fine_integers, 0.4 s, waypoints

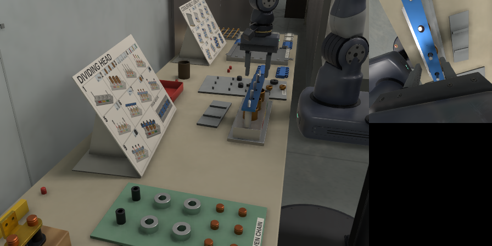R 320 138 168, 0 0 -100, 100 -3 0, 48. Base. Camera 229 1251 551, 25 -85 -46, -96 -28 -1
31972,13777,16814,22496,21904,55,4787,0,0,0

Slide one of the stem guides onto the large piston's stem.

30272,7974,17825,25091,18868,-1,3987,0,-4,0
